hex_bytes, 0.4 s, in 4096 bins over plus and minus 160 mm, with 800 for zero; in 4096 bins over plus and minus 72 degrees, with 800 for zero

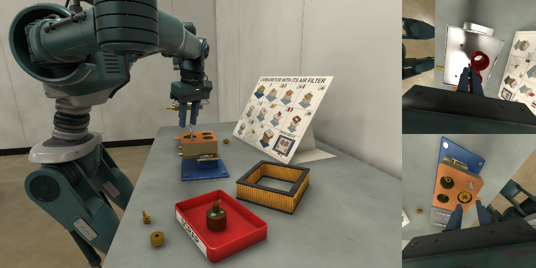R -47 140 696, -17 97 19, -75 0 -66, 31. L -48 57 931, 0 100 0, 100 0 8, 5. Base. Camera 295, -1 25 97, 100 5 0

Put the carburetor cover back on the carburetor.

ACDB567887D886B735B7834188F826800800800FF4800800800
